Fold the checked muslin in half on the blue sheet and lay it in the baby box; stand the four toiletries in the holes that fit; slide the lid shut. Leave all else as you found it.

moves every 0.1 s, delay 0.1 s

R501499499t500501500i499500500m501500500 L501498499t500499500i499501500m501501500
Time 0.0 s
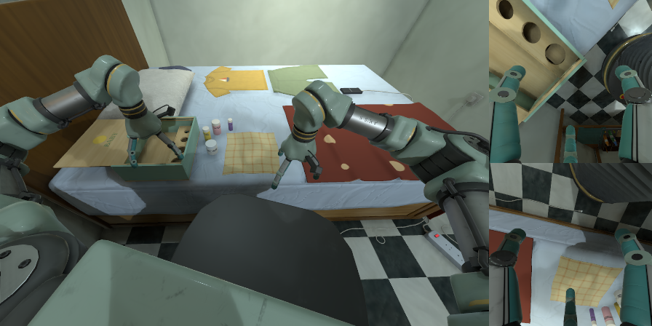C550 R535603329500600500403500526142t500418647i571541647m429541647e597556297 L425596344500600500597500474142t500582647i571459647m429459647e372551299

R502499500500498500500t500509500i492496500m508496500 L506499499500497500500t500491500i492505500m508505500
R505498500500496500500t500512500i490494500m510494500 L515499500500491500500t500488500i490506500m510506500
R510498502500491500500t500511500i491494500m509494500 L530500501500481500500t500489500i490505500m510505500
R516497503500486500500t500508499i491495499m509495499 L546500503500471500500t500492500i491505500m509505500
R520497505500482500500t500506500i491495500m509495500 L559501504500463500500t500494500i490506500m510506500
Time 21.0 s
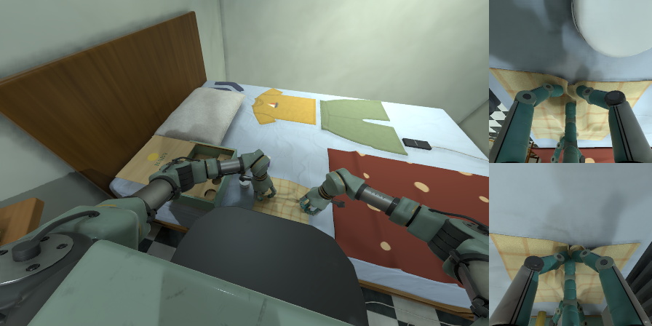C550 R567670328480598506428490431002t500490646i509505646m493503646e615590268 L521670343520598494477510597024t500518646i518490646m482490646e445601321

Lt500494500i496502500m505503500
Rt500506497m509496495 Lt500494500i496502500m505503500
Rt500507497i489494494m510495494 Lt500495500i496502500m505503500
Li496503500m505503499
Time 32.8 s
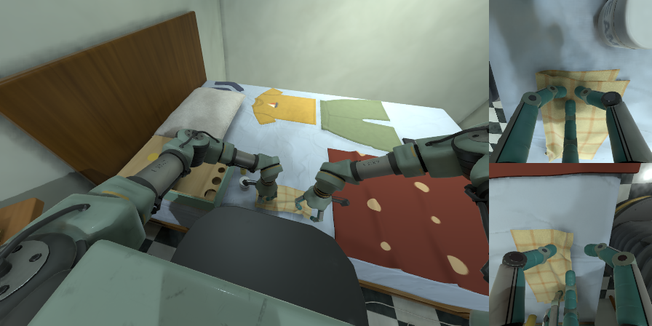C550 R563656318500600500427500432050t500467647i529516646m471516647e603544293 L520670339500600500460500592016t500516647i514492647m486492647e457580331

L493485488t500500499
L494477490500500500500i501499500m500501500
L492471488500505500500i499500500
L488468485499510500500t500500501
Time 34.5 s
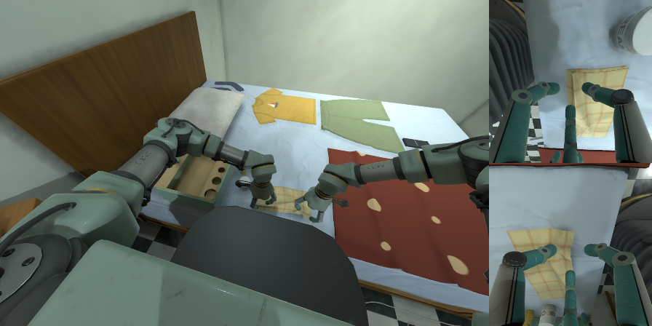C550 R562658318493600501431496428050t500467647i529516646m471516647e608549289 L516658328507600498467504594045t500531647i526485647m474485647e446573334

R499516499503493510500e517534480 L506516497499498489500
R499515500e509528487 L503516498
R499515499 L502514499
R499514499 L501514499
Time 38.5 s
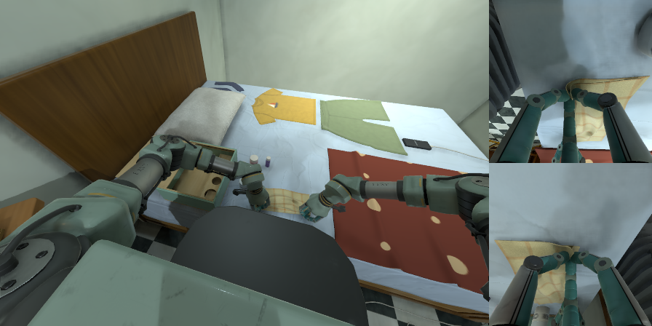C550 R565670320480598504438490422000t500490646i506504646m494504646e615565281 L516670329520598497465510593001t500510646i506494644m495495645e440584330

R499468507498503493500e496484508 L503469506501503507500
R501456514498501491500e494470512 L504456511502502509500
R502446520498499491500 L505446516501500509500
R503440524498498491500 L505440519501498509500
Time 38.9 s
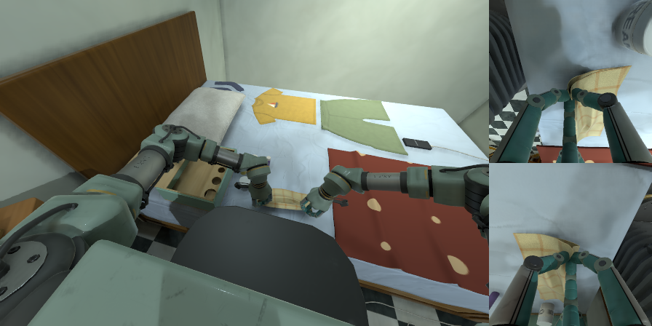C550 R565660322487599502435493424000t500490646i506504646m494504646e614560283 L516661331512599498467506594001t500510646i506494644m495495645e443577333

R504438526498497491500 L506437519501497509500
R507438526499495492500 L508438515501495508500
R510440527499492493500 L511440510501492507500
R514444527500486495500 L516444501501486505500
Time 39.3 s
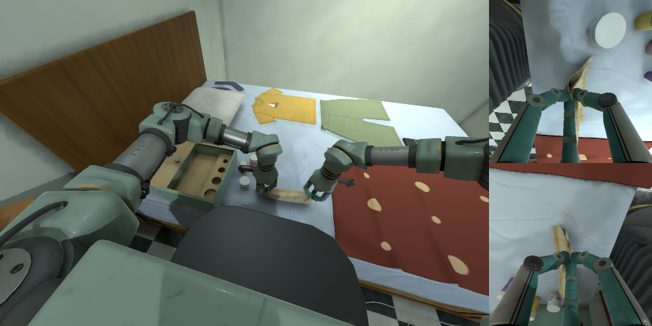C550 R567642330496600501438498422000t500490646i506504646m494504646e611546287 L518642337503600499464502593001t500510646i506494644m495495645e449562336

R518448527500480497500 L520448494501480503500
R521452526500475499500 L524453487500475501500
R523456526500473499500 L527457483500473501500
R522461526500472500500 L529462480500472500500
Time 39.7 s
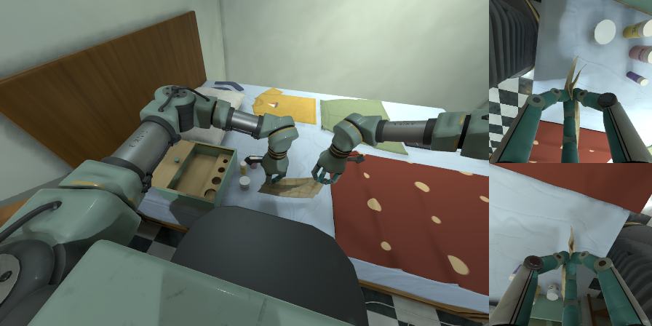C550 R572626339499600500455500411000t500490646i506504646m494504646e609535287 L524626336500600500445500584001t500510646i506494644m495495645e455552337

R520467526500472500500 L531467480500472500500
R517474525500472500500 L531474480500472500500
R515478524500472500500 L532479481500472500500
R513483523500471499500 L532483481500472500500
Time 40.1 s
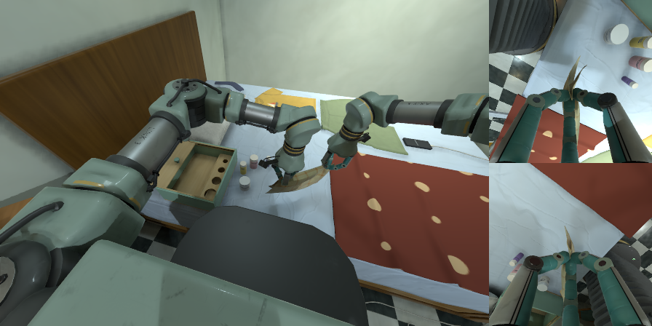C550 R579617347499600500483500401000t500490646i506504645m494504646e608530288 L534617330500600500423500564001t500510646i506495644m495495645e463548336

R512485522500472499500 L532485482500473500500
R510488519500477499500 L527488485500477500500
R507491514501483500500 L520491488500483500500
R504494508501490500500 L512494492500490500500
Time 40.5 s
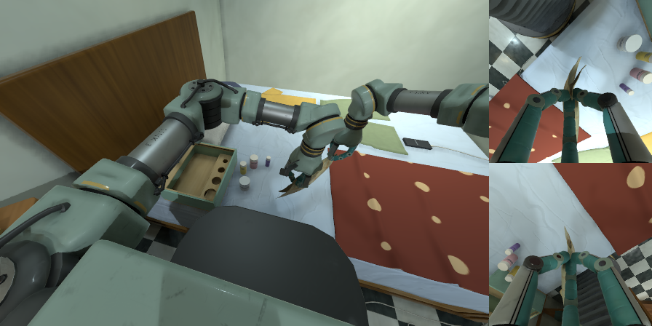C550 R583613354500600500511500401000t500490646i505504645m494504646e604530290 L543612325500600500409500541001t500510646i506495644m495495645e473547334

hold
R500497501500498500500 L501498498
hold
hold
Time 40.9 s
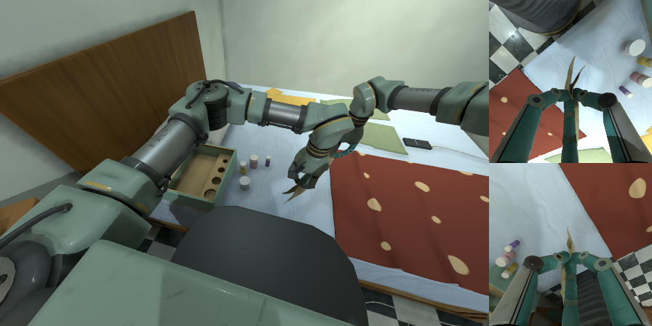C550 R584612355500600500517500401000t500490646i505504645m494504646e603530291 L546612324500600500406500535001t500510646i506495644m495495645e476547333

hold
hold
hold
hold
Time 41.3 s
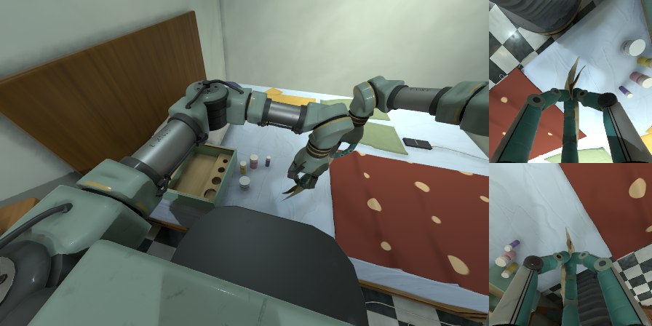C550 R584612355499600500517500401000t500490646i505504645m494504646e603530291 L545612324500600500406500535001t500510646i506495644m495495645e476547333

hold
B500501502
B501504510
B503509522
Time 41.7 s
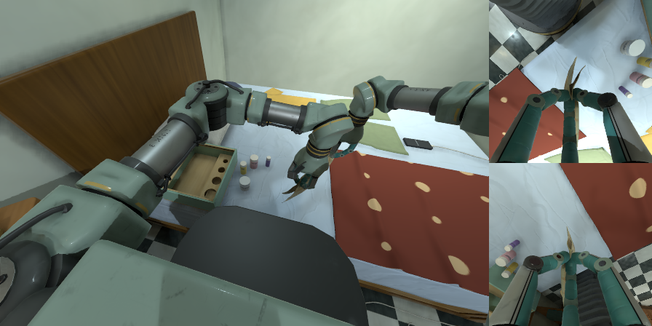C550 R583612355499600500517500401000t500490646i505504645m494504646e602530291 L545612324499600500406499535001t500510646i506495644m495495645e476547333

B505515537
B506521550
B507526561
B508529570
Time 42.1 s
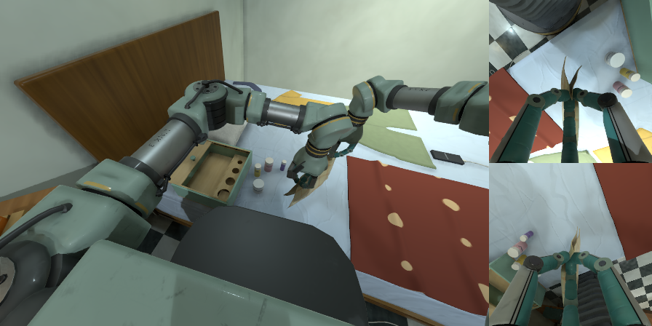C550 R583612356499600500517500401000t500490646i505504645m494504646e605530288 L545612324499600500406499535001t500510646i506495644m495495645e478547333

R499498498 B509531576
B511533582
B511533582
B509533580
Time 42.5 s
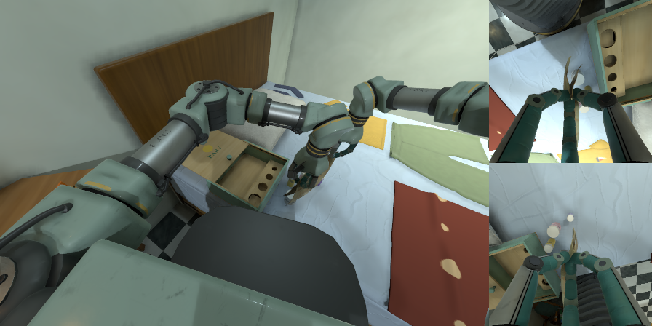C550 R584612356499600500517500401000t500490646i505505645m494504646e606530287 L546612324499600500406500535001t500510646i506495644m495495645e481547332

B508532576
B506530569
B506526560
B505521549
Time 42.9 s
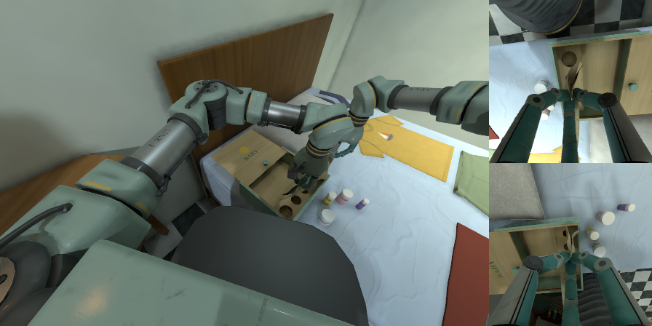C550 R584611355500600500517500401000t500490646i505505645m494504646e607530287 L546612323500600500406500535001t500510646i506495644m495495645e480547332

B504515536
B503509522
hold
hold
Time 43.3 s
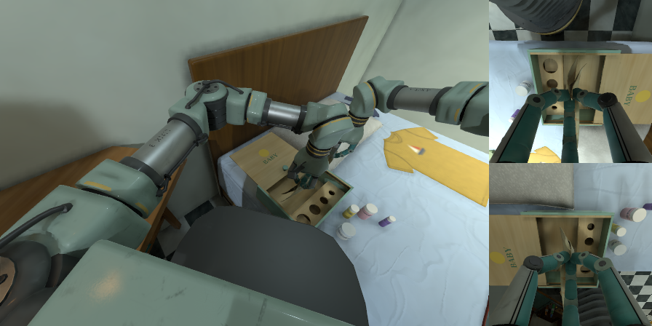C550 R584612355500600500517500401000t500490646i505505645m494504646e604530290 L546612323500600500406500535001t500510646i506495644m496495645e477547332

hold
hold
hold
hold
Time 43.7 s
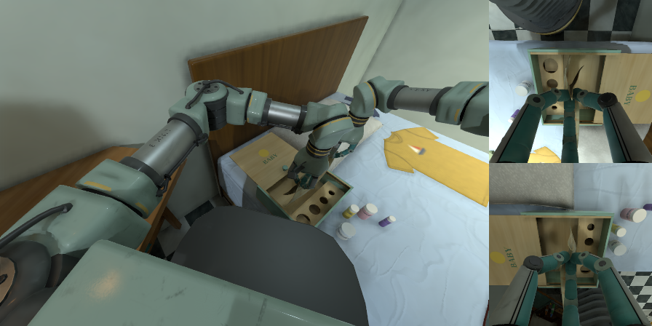C550 R584612355499600500517500401000t500490646i505505645m494504646e603530291 L545612324500600500406500535001t500510646i506495644m496495645e476547333

hold
hold
hold
hold
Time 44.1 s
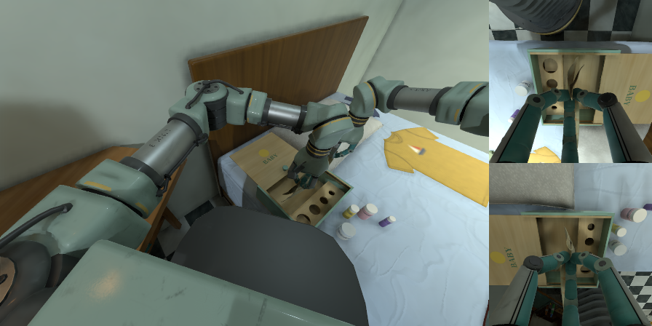C550 R584612355499600500517500401000t500490646i505505645m494504646e603530291 L545612324500600500406500535001t500510646i506495644m496495645e476547333

hold
hold
hold
hold
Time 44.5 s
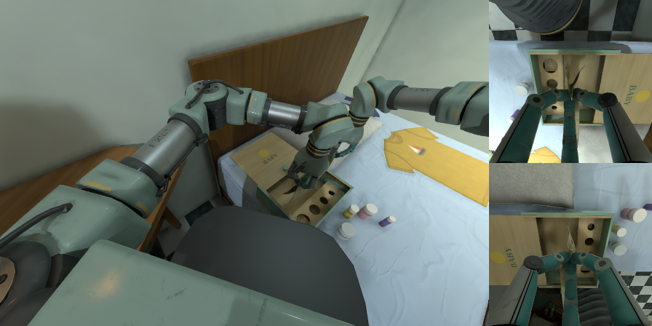C550 R584612355499600500517500401000t500490646i505505645m494504646e603530291 L545612324500600500406500535001t500510646i506495644m496495645e476547333

hold
hold
hold
hold
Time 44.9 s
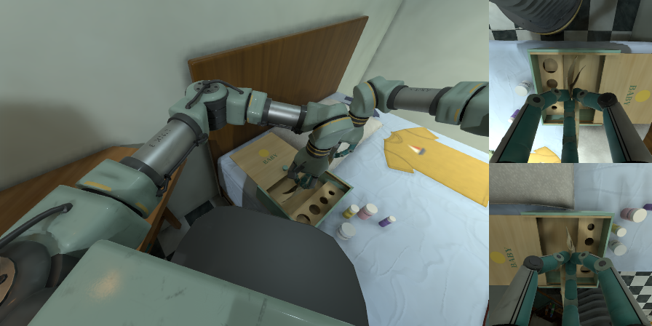C550 R584612355499600500517500401000t500490646i505505645m494504646e603530291 L545612324500600500406500535001t500510646i506495644m496495645e476547333

hold
hold
hold
hold
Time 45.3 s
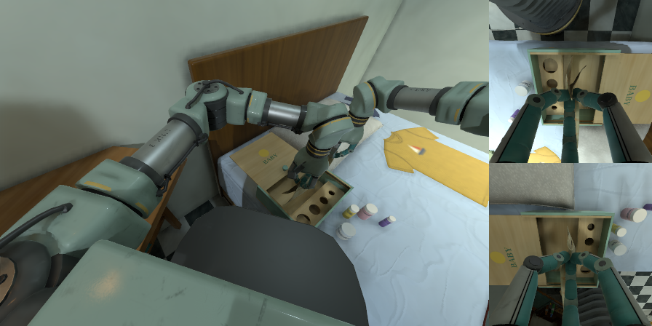C550 R584612355499600500517500401000t500490646i505505645m494504646e603530291 L545612324500600500406500535001t500510646i506495644m496495645e476547333

hold
hold
hold
R496503503501500500500 L496504503501500500500
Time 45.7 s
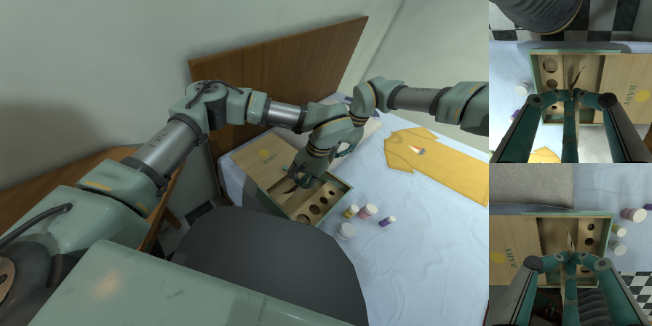C550 R584612355499600500517500401000t500490646i505505645m494504646e603530291 L545612324500600500406500535001t500510646i506495644m496495645e476547333

R493509507502500501500 L493510508502500501500
R487520514503501502500 L487520516503501502500
R482528521504501503500 L482528523504501503500
R479534525505502504500 L478534527505501504500
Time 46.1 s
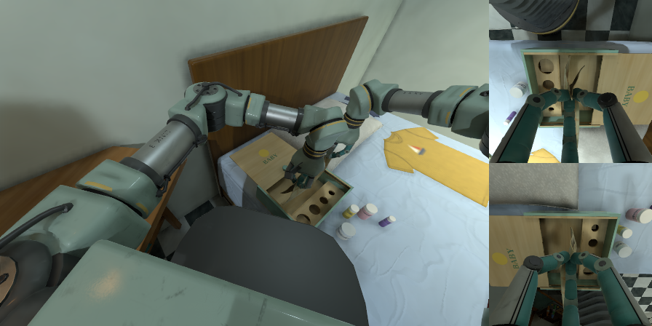C550 R581615358498600502517502401000t500490646i505505645m494504646e602532292 L543615327498600502406498535001t500510646i506495644m496495645e475548333

R478536526506501504500 L477536528506501504500
R479535525507501504500 L478535527506501504500
R480533523507501504500 L480533524506501504500
R482532521507500504500 L482532522506500505500
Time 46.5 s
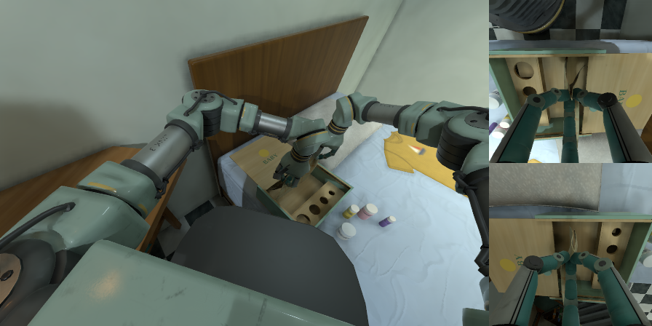C550 R575627366494600507515508401000t500490646i505505645m494504646e596542297 L537627335494600507407492536001t500510646i506495644m496495645e472553334

R484533517507500505500 L484533518506500505500
R493534507507500505500 L492533508507500505500
R501533497507500505500 L501533497507500505500
R510531486506500505500 L510532486507500505500
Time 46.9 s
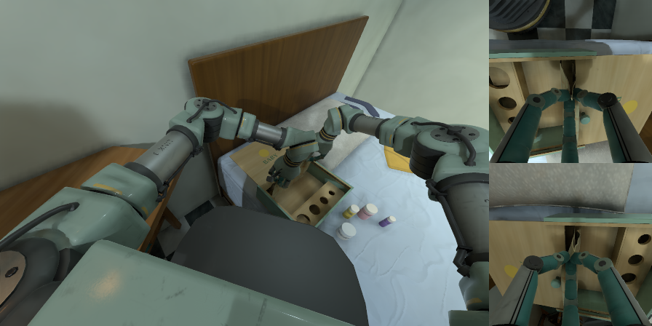C550 R571637371489598514514515402000t500490646i505505645m494504646e593552299 L533637341489598513408485535001t500510646i506495644m496495645e471558333

R515529479506500504500 L516529479506500504500
R518527474505500504500 L518528475505500503500
R520526472 L520525473504500502500
R520524473 L519525474502500501500
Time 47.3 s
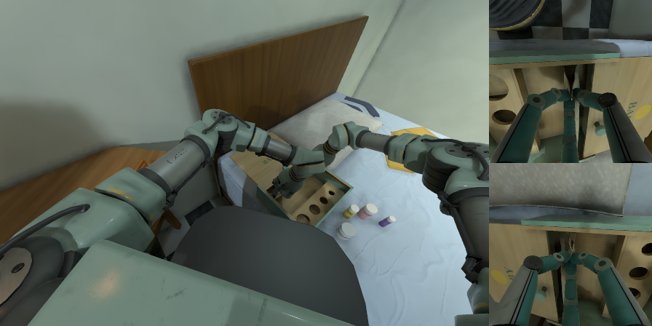C550 R576648365484597520513522403000t500490646i505505645m494504646e603559292 L538648334484597520409478534001t500510646i506495644m496495645e481565329

R518524475 L519524475500500500500
R516524478498500499500 L516525478498500498500
R513524481497500497500 L513524481497500497500
R509520485496500497500 L510520486496500497500
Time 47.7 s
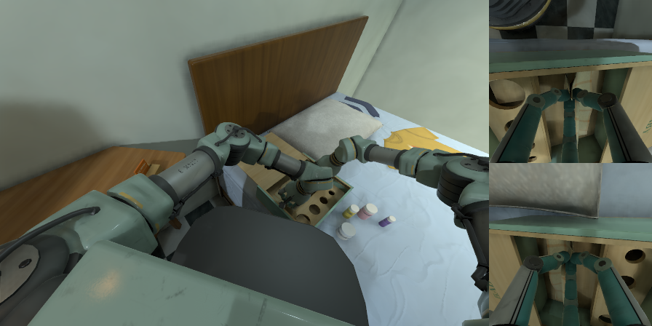C550 R581656358484597519514521403000t500490646i505505645m494504646e607563288 L543656327485597519408479534001t500510646i506495644m496495645e487572324

R507514489497500497500 L506515490497500497500
R504508493 L504508494
hold
hold
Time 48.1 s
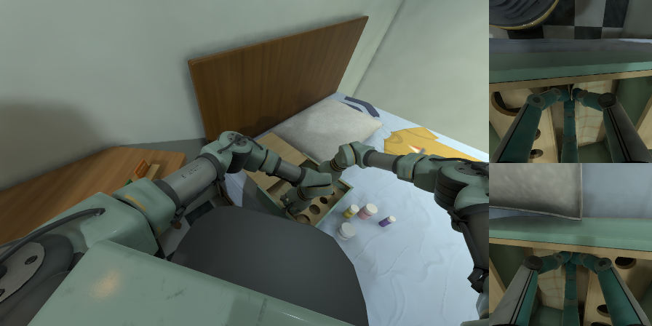C550 R583660356486598517514519403000t500490646i505505645m494504646e607564288 L545660325487598516408482535001t500510646i506495644m496495645e488575323

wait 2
Rt500509495i489492492m512492492 Lt500490494i490507493m510508492
R499497499t500501498i499498497m502498497 L499498500t500499498i500502498m500503497
R499496499t500491500i510504500m490505500 L499496500t500509500i510496501m489496500
R499494499t500488501i514507501m486507501 L499495500t500512501i514494502m485493502
R499493499t500488502i515508502m486508502 L499493499t500513502i514493503m485492503
